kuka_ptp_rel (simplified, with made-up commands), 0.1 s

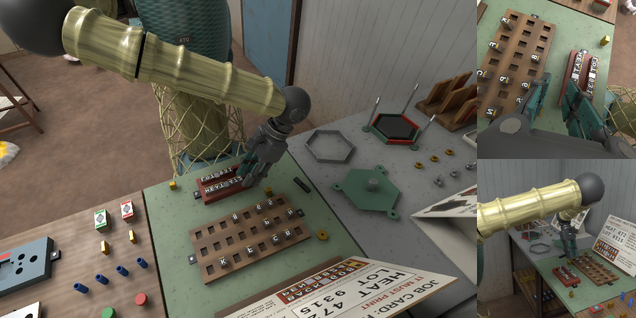R joints 105 2 61 95 98 89 -12, 665 101 955, 8 -48 -87, -99 -17 0, 30. Torso joints 714. Base. Camera 1083 15 1529, -64 9 -76, 22 97 -6

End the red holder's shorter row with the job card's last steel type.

PTP_REL {A1 -0.95, A2 -0.91, A3 0.08, A4 -3.15, A5 -0.24, A6 -0.59, A7 -1.64}
